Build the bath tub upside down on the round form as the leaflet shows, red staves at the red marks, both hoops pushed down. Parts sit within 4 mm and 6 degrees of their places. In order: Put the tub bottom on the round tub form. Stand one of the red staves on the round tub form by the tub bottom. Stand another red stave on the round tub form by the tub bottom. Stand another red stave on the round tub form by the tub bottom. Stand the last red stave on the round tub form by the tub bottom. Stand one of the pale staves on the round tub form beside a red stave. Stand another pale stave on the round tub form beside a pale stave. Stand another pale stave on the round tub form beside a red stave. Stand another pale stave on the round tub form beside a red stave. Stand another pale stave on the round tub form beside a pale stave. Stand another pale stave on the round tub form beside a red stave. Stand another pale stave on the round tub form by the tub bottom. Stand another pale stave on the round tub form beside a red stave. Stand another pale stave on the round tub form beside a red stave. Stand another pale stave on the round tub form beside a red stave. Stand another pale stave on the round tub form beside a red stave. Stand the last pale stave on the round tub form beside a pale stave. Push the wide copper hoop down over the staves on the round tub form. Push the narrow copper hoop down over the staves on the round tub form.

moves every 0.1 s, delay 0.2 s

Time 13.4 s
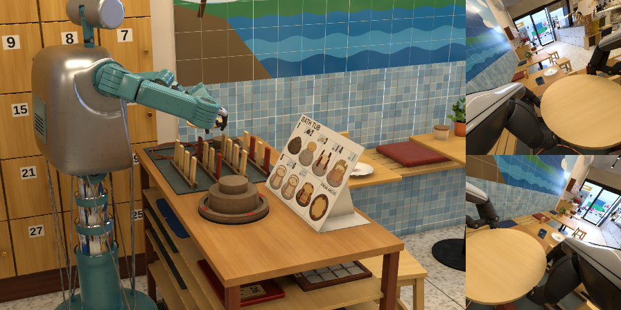C520 R479681830485594529586498551034t515513624i515580625m506544575e472636730 L460681863519594472415502448034t516487624i516420625m506457575e365645898

R499480501t501501500e490496500 L500480499i500500499e498492491
R500475500i501501500e491492500 L501476499e499489491
R500474500501500499500e492489500 L500476500500500500500t500500501e499487492
R500478500i500501500e492488501 L500478500e499486493
R499480500500500500500e493487501 L500480500e499485494
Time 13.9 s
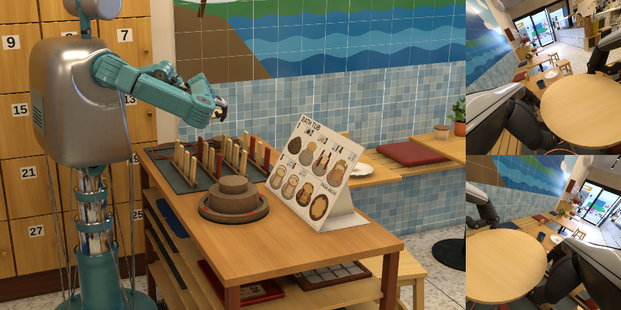C520 R479672830485594529586498551033t516513624i515580625m506544575e468635730 L460672862519594472415502448033t515486624i515420625m506457575e364641894

R500480500e493486502 L500480500e499484494
R500479501t500501501e493485502 L500479500e499484494
R500479500i500499501e494485502 L501478500i500501501e499483494
R500480500e494485501 L500481500e499483494
R500479500t500501500e494485502 L500479500e499483494
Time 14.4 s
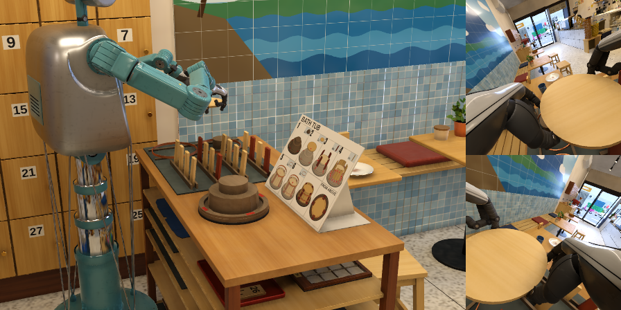C520 R479659830485594530586498551034t515514625i515581625m506544575e464628731 L460659862519594472415502448034t515486624i515419625m506457575e363633891

R500478501i500499500e494484502 L500478500e500483494
R500479500e494485502 L500479499e500483494
R500479500e494485502 L500479500e500483495
R499480500t501500499e494486502 L500480500i501501500e500484494
R500480500e494486502 L500481500e500484494
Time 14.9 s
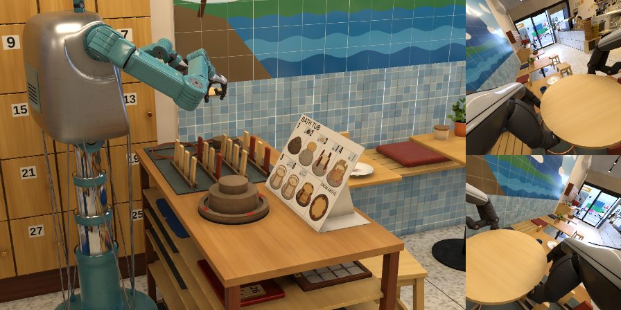C520 R479649830485594530586498551033t515514625i515580626m506544575e461620731 L460649862519594472415502448034t515487625i515420626m506457575e363624888

R500480500i501500499e493487503 L500480500t501500500e500485493
R500481501t501499500e492488504 L500481500e500486492
R500485500e491489503 L500485500t500501500e499487492
R500491500e491495503 L501491499t500500499e499493492
R500497500e493501503 Li500500499e500500493
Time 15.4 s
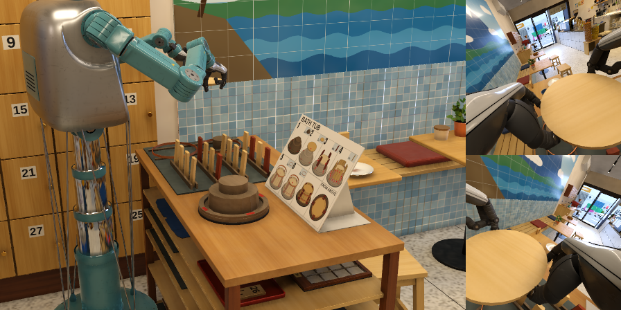C520 R479638831485594530586498551033t515514624i516580625m506544575e458613733 L460638862519594472415502448034t515487625i515420626m506457575e362616885

Re497503502 L500499500
Lt500500501
Ri499500500 L500499500t500500501
Rt499500500i499500501
hold
hold
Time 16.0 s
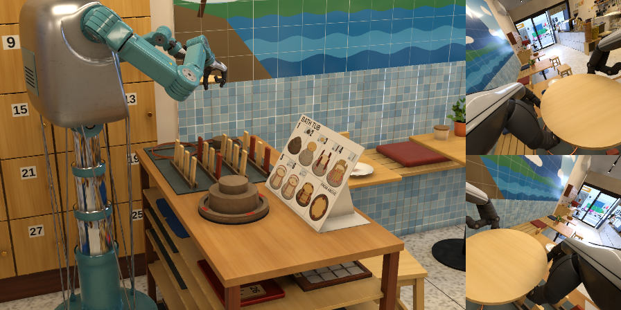C520 R479636830485594530586498551034t516513624i515580625m506544575e455612733 L460636862519594472415502448034t515487625i515420625m506457575e362614882

Li500500501 B500499498
Rt501500500 B499497496
Ri501499499 B499496493
Rt501501500 B499495490
B498494488
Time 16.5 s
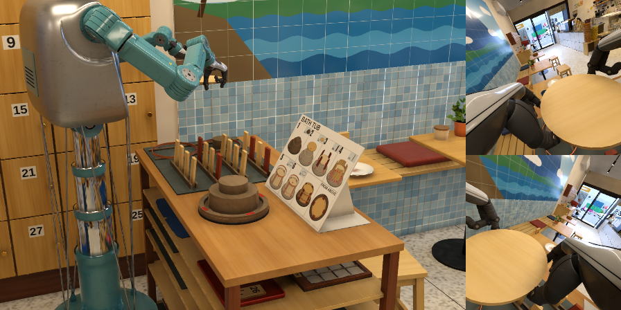C520 R480636829485594530587498550034t515513624i515581626m506544575e455612732 L461636861519594472414502448034t515487625i515420626m506457575e363614881

B498494487
B498493486
B498492484
B497492484
Ri500500501 Lt500499499 B497492484
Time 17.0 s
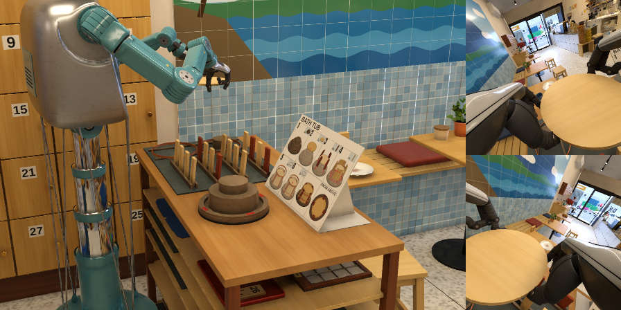C520 R483636819487594530589498546033t515513624i515580625m506544575e453612725 L466636852518594471412502453034t515487625i515420626m506457575e368614878

Li499500499 B498492484
B498492485
B498493486
B498494488
Lt501501501i501500501 B499495490
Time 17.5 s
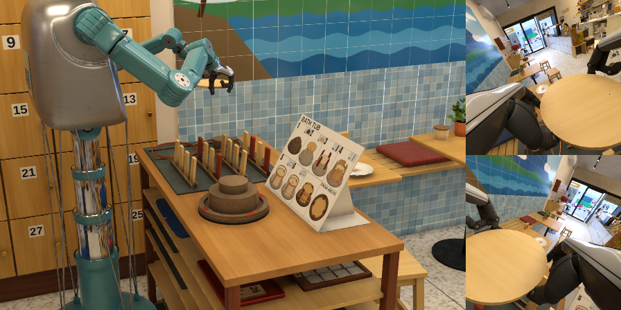C520 R486636807489594531592498540033t515513624i515580626m506544575e451612714 L471636841516594470409502458033t515486624i514420625m506457575e376614873

B499496492
B499498495
B500499497
Ri500500499 B500499498
Rt500500501 B499498496
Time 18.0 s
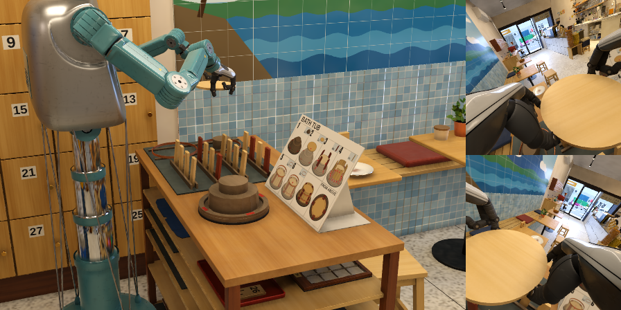C520 R488636801489594532593498537033t515513624i515580626m506544575e449612709 L474636835515594470408502461035t515487625i515419626m506457575e380614870

Lt500499500i500501499 B499496492
B498494488
B498492486
Rt500500499 B498492486
B498493487
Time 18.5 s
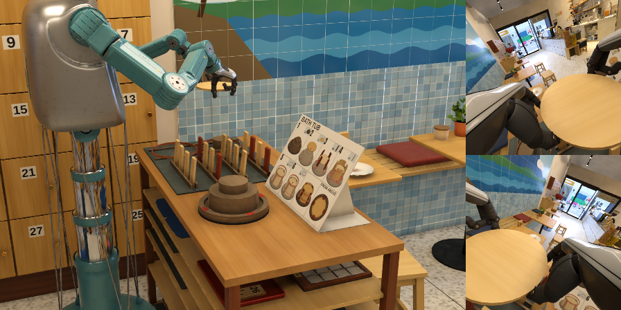C520 R489636795490594532594498535034t515513625i515580625m506544575e448612705 L476636830514594469407502464034t515487625i515420625m506457575e383614867

Ri500500501 Lt501499500 B498495489
B499497493
hold
Li500499501 B500499498
Rt501500500i500499500 B500498496
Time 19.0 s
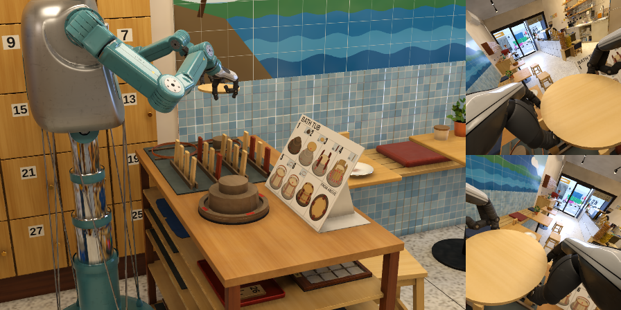C520 R490636787492594532595498531034t515513624i515581626m506544575e446612698 L478636822513594469405502468034t515487625i515420625m506457575e387614863

B500497493
Lt500499499 B500495491
Li500501500 B500494489
B500493487
Ri500499499 B499493485
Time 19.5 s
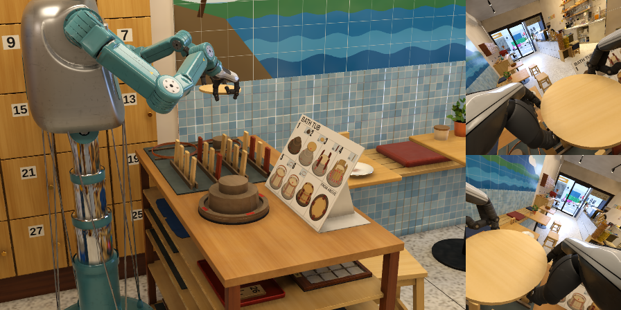C520 R491636782493594532596498528034t515513624i515580626m506544575e445612695 L480636818512594468405502470034t515486624i515419626m506457575e390614861

Lt501500500 B499492484
Li501501499 B499492484
Lt501501501 B500492484
B500492484
Ri501501500 B499492485
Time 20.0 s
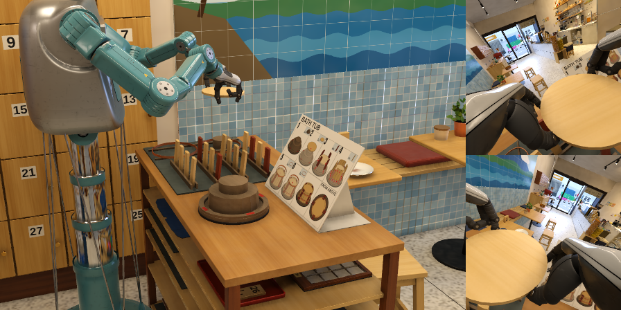C520 R493636771494594533597498523034t515513624i515579625m506544575e442612686 L484636807510594468403502476033t515486624i515420625m506457575e396614855

Rt500501500 B499493487
Ri501501501 B500494488
Ri500500501 Li500500501 B500495490
B500496493
Lt500499500i500500501 B500497495
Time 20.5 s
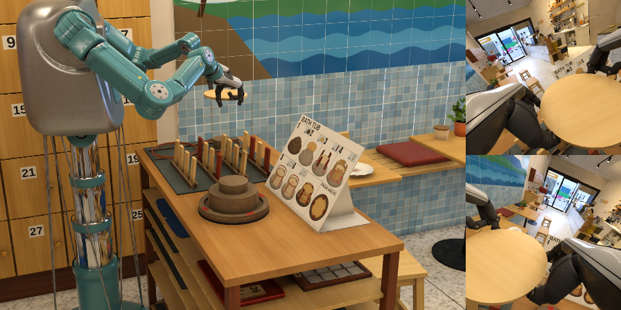C520 R495636760496594533598498518034t515513624i516581625m506544575e439612678 L488636796509594467402502481034t515487625i516420625m506457575e403614849

Rt500500501
B500499498
B500498495
B499495491
Li499500499 B499493487
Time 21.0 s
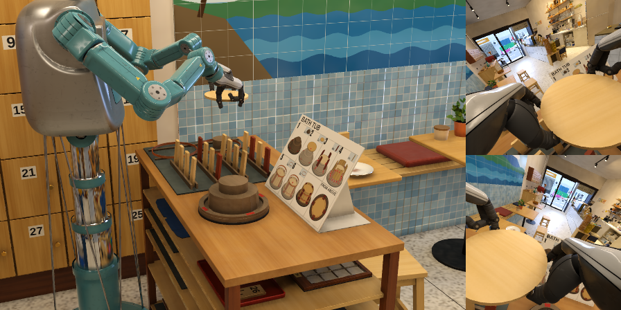C520 R495636757497594533599498516034t515513625i515581626m506544575e437612675 L489636793508594467402502482034t515487625i515420626m506457575e405614847

Rt500501499 B500493486
Ri500499499 B500493486
B499494488
Li501500500 B499495491
B500498495
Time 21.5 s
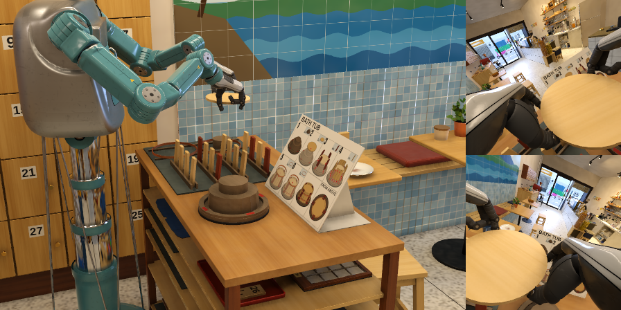C520 R496636747498594533599498511033t515514624i515580625m506544575e434612669 L491636784506594467401502487034t515487625i514420625m506457575e409614842

Rt500499500 B501499498
B501499498
B500498495
Ri499500501 B500496492
Lt500500499 B501494490
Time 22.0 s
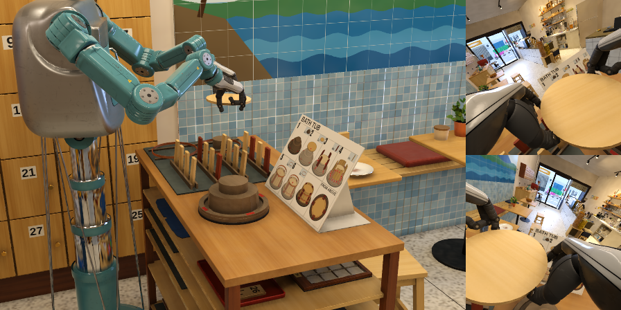C520 R496636743499594533600498509033t515513624i515580625m506544575e433612666 L492636780506594467401502489034t515487625i515420625m506457575e411614840

B501493488
Li500500501 B501493486
Ri501500500 B501493484
Lt500500501 B501492484
Li500501500 B501492484
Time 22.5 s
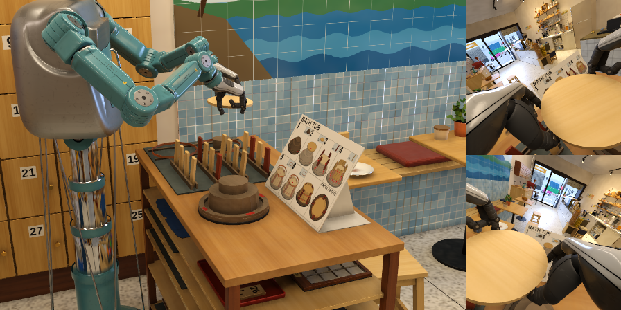C520 R496636734500594533600498505034t515513624i514580626m506544575e430612660 L494636771504594466400502493034t515487624i515419626m506457575e416614835

B502492484
B502492484
Ri500500499 B501493485
B501494487
Li500501499 B501494489
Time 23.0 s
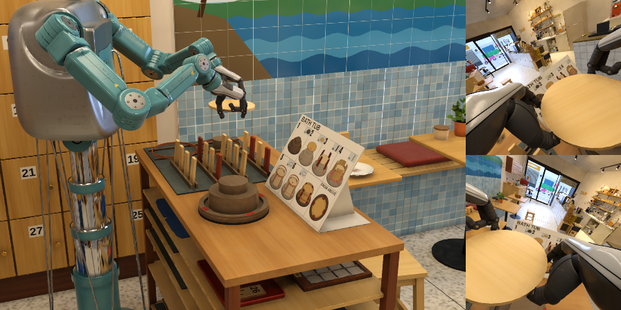C520 R496636721503594533600498499034t515513624i515580626m506544575e426612652 L497636759502594466400502500034t515487625i515420626m506457575e423614827

B501495491
B500497493
B500498496
Ri500500501 Li500499500
Lt501499499 B500499497
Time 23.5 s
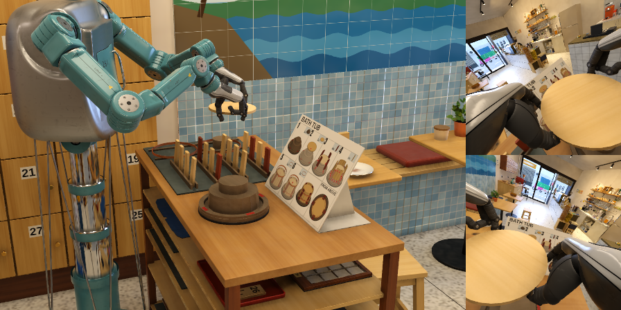C520 R496636714504594533600498495034t515513624i515580625m506544575e422612647 L498636751501594466400502503034t515487625i515421625m506457575e427614822

Rt501501500 B501497493
B501495490
B501493488
B501493486
Ri500499499 B501493485
